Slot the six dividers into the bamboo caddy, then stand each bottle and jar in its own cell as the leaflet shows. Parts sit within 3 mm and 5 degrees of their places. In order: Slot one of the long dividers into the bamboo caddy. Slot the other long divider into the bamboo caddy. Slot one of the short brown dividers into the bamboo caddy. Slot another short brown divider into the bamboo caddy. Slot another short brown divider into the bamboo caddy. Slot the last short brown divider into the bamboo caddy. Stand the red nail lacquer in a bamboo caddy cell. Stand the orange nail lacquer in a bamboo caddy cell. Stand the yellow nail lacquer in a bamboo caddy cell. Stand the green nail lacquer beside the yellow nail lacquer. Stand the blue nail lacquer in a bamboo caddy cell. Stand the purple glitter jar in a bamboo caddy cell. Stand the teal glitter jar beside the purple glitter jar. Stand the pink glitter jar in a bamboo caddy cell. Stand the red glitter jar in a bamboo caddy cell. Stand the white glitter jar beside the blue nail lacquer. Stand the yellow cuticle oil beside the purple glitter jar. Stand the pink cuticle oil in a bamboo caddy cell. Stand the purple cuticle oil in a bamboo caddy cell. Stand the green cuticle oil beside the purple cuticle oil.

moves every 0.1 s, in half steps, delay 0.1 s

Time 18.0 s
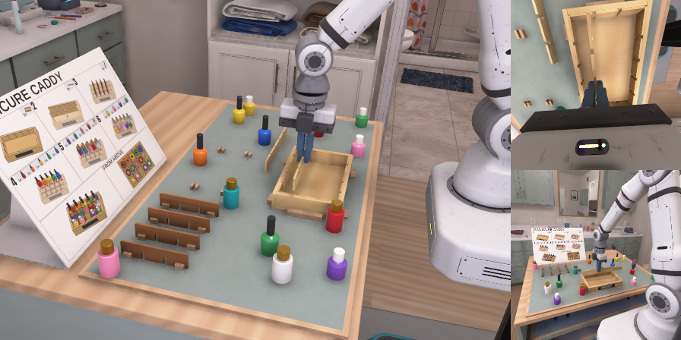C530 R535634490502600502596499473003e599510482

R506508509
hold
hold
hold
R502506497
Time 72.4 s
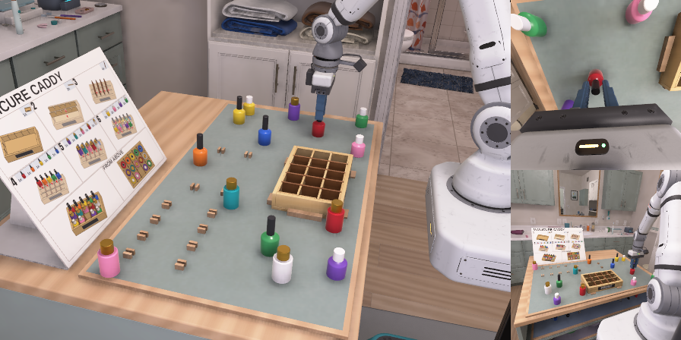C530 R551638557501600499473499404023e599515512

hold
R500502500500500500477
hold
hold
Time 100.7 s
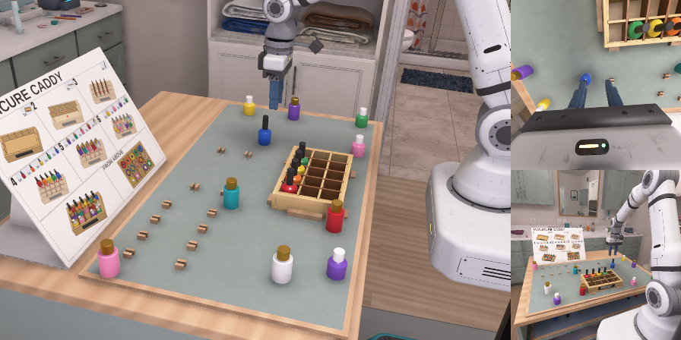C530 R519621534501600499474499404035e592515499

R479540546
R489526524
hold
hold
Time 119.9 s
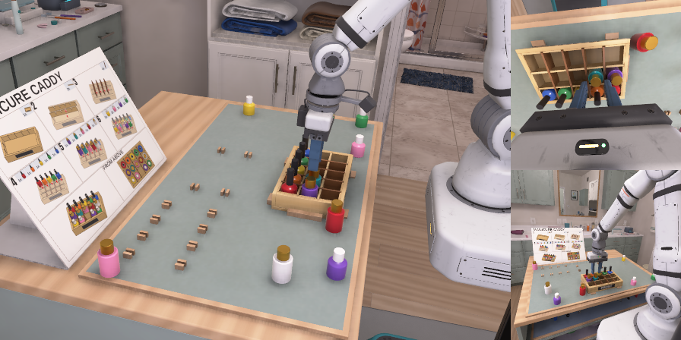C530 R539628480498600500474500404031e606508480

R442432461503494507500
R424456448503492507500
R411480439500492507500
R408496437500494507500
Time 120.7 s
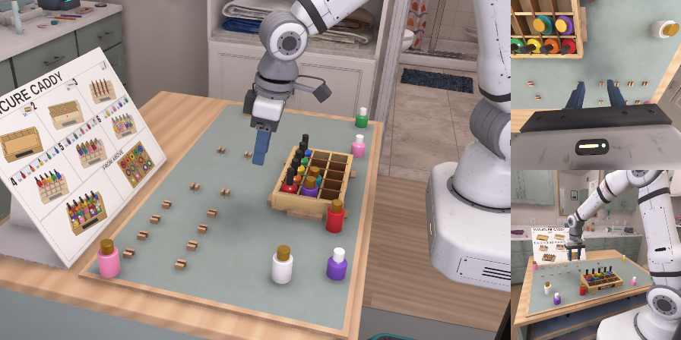C530 R507617458488599503483501401041e595512472

R408516437499494509500
R408518437499492509500
R408518437501492510500
R408516437502492508500
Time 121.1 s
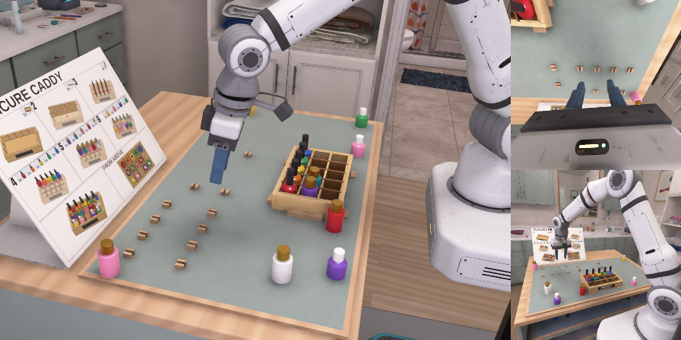C530 R488620445483599502488500401041e580520466

R408516437500492507500
R408516437499494509500
R408518437499494509500
R408520437501492510500
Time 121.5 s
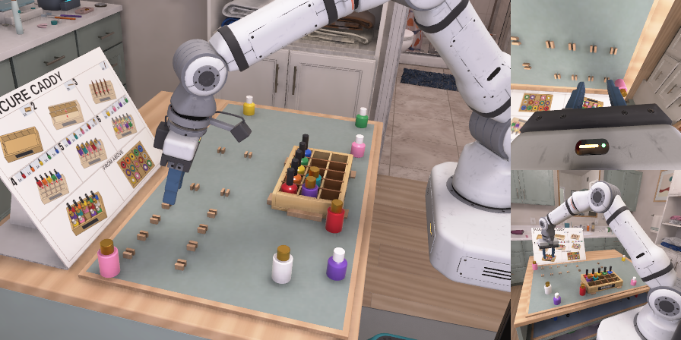C530 R468622432478598502492500400041e566532458

R408522439501492510500
R413524440499494509500
R428528450499494509500
R445530464499496509500
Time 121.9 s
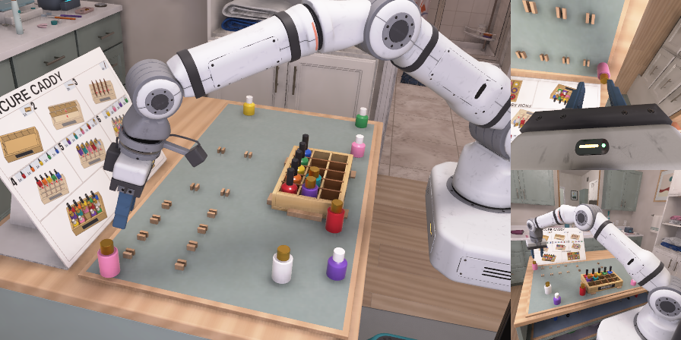C530 R450626419473596501497500400041e554550451

R471520483
R490510493
hold
hold
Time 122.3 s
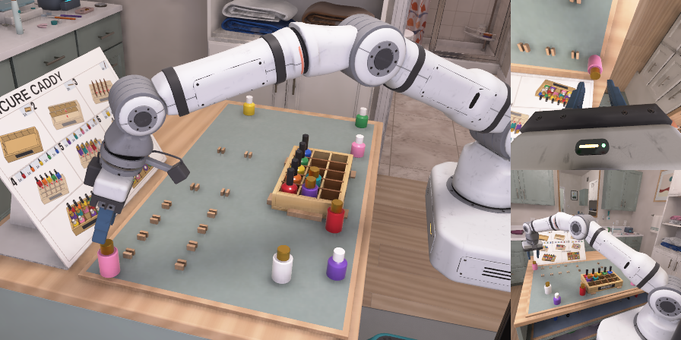C530 R445630416470595500499500400041e549560448

R502516501
R502530501502498501500
R500536500
R500534500500500500489
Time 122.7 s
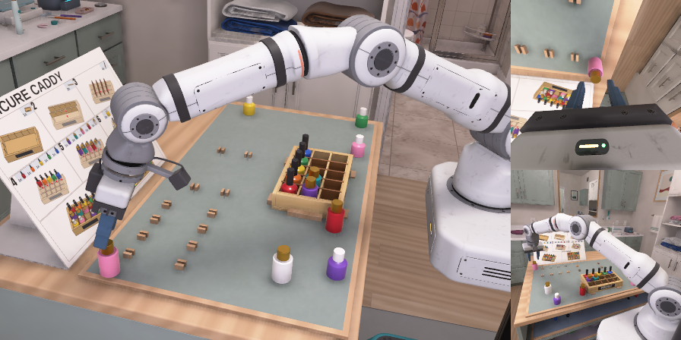C530 R445633416470595501499500400041e549560448

R500526500
R502516501
R502508501
hold
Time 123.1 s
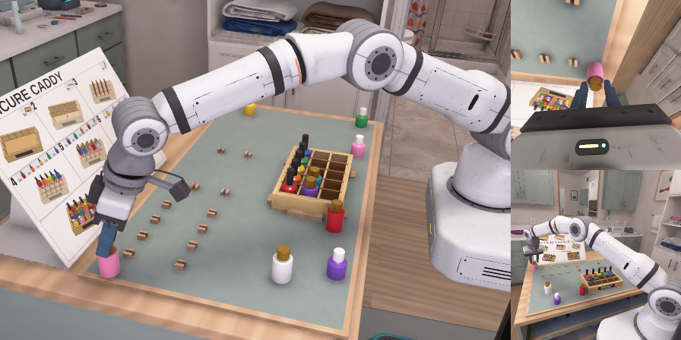C530 R445638416470595500499500400030e548562447

R500502500
R500502500500500500470
hold
hold
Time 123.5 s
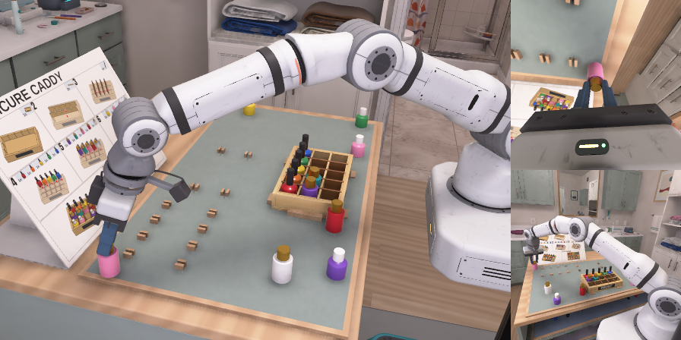C530 R445638416470595500499500400021e548562447

hold
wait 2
R500470500
R503436502
R517408511500502500500
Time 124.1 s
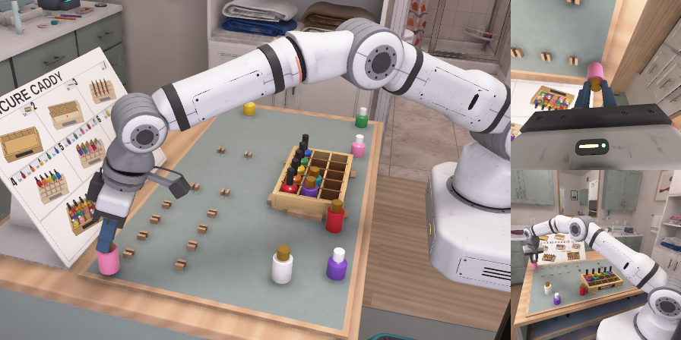C530 R445634416470595500499500400020e548561447

R536406526500504500500
R555418544500506500500
R574436559500506500500
R585456568501508498500
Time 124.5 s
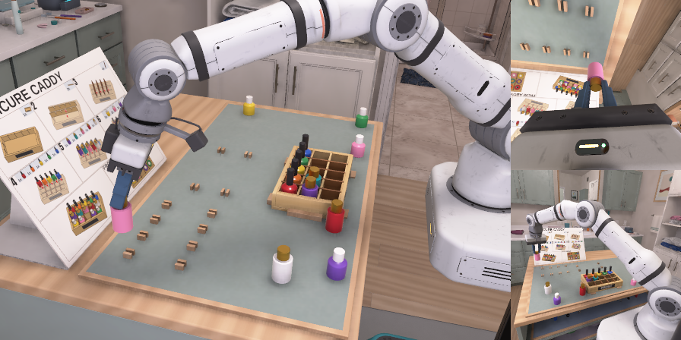C530 R453616422469595501496500400020e556547451

R590470571501508498500
R592484571501506498500
R594490572501506498500
R593490573499506497500
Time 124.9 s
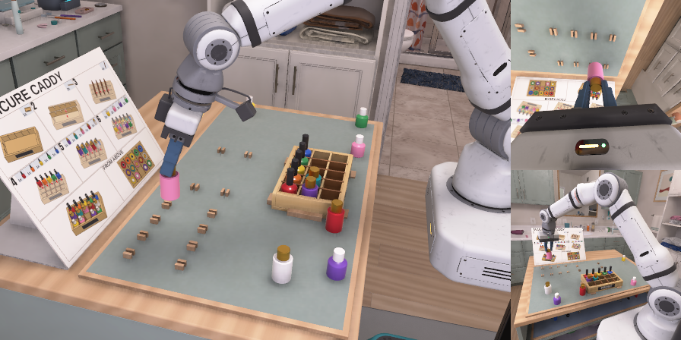C530 R472610437469595503491500400020e572527460

R593490573499508497500
R593492573501508498500
R594492572501506498500
R592492571500506500500
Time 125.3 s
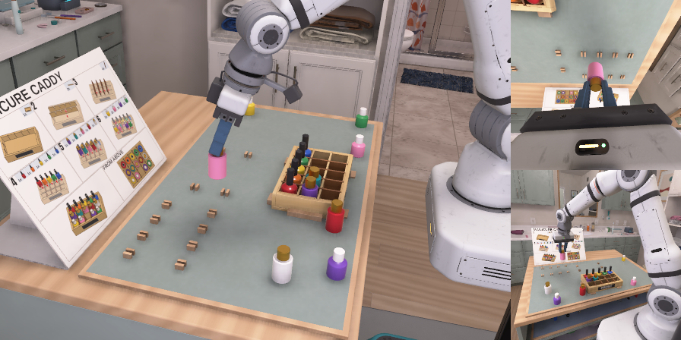C530 R491608452470595504486500401020e589515468

R592492571500506500500
R591492572501508498500
R591492572501508498500
R593494573501506498500
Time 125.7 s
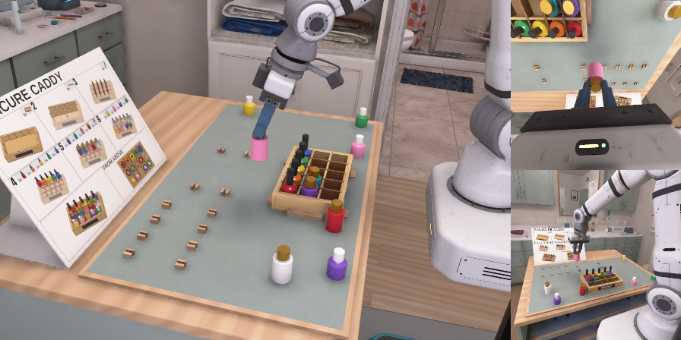C530 R510606466470595505482500402020e607507475

R594498572501506498500
R592508571501508498500
R588524570501508498500
R576548562501506498500
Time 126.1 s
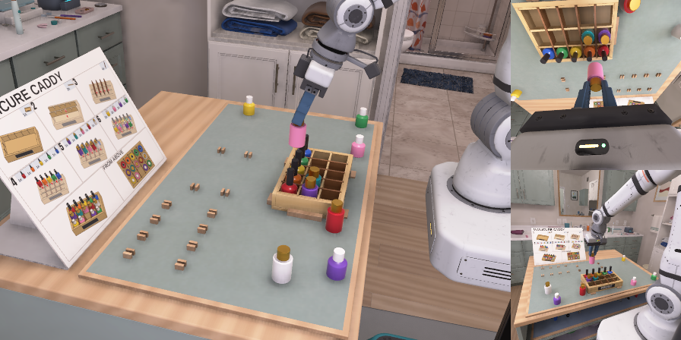C530 R530606481471595507477500403020e626504479

R562568551500506500500
R537574531
R516566513
R503540502
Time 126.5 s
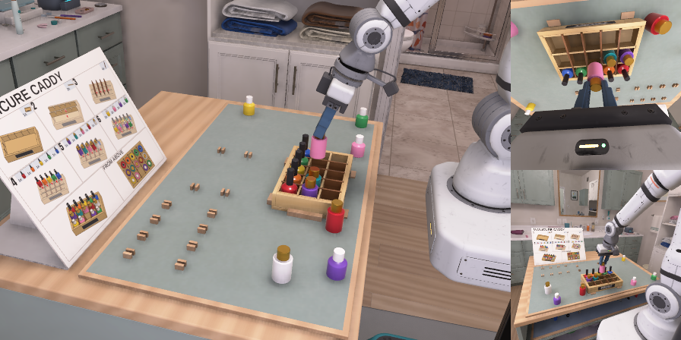C530 R541619490471595507474499403020e630504480

R500516500
hold
hold
hold
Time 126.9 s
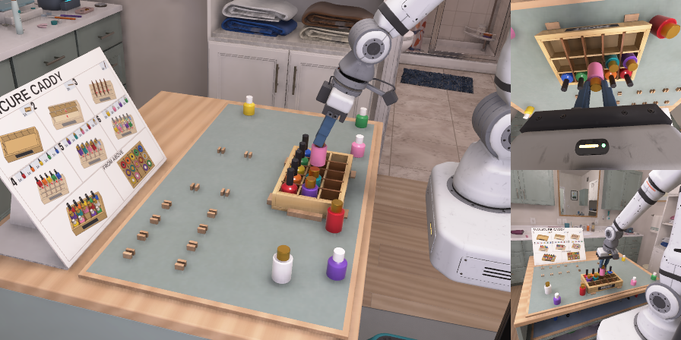C530 R541622490471595508474500403020e627504480

hold
R500524500501502498500
R497546501499502497500
R497558501
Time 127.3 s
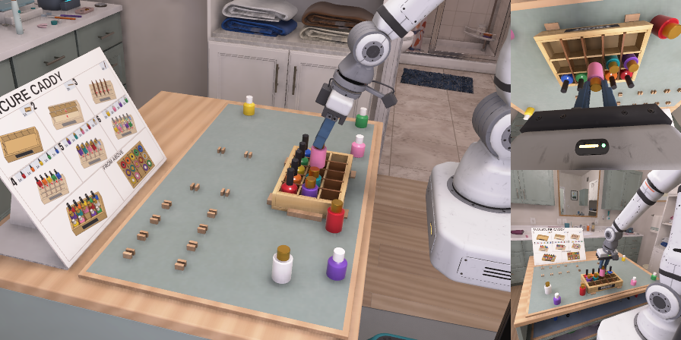C530 R541625490471596508473500404020e625504480

R499552502
R503540499
R500528500
R500518500
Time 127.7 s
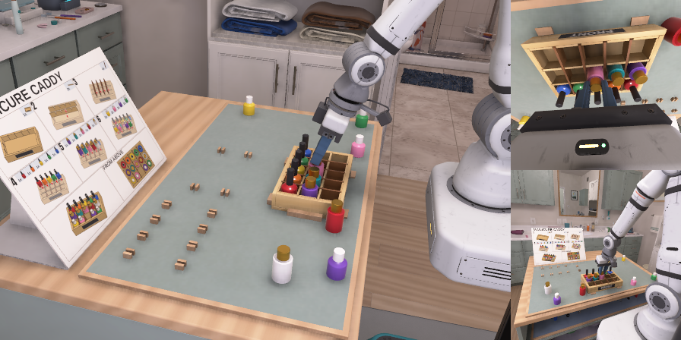C530 R541634490472596508473500404020e615505481

R500512500500498500511
hold
R500504500500500500500
hold
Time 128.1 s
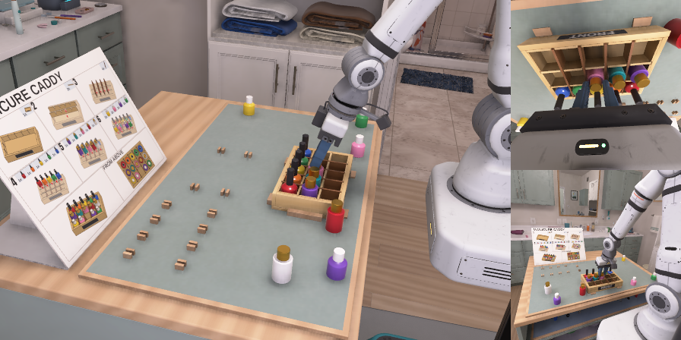C530 R541636490472596507474500404029e613506481

hold
hold
R501478498499500494500
R503450495498500489500
R507424483497500486500
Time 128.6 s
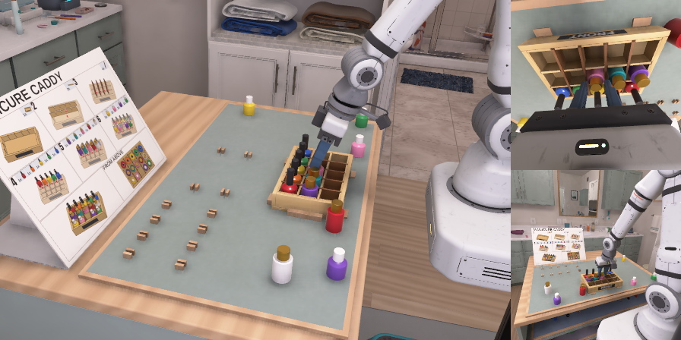C530 R541634490473596507474500404031e614506481

R509422465497500486510
R510446437496500485500
R514478413496500485500
R515508402496500485500
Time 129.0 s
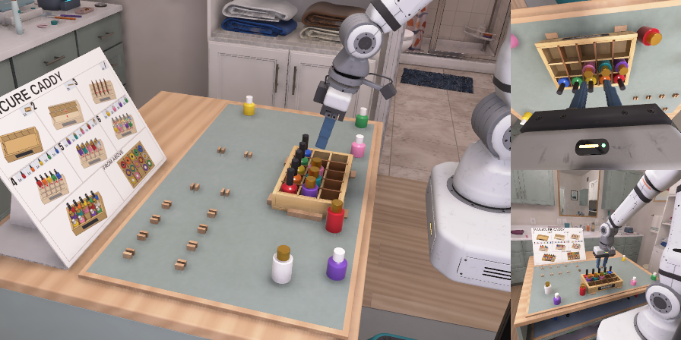C530 R542619483483598505473500404034e625504480

R514528399494500487500
R515540402494500487500
R513544408496500485500
R512544427496500485500
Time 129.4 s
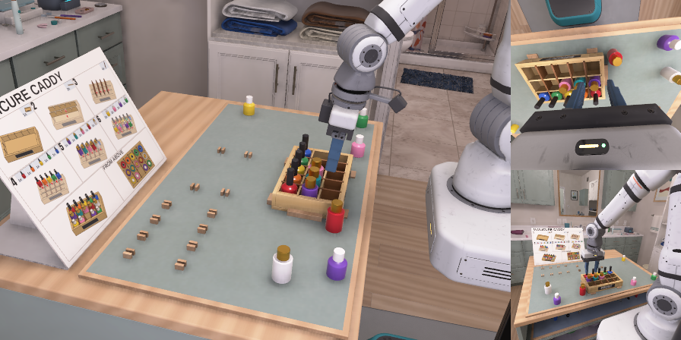C530 R545623463492600503473500404041e619505476

R510542449496500488500
R505528474
R502512489497500498500
R501504498498500499500
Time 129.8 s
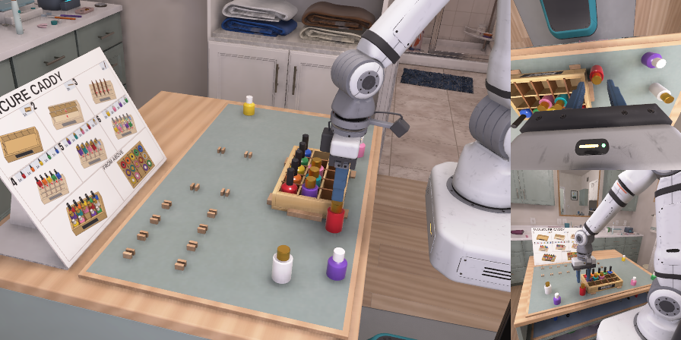C530 R547630452500600501473501404041e610507472

hold
hold
R499516502
R501530503
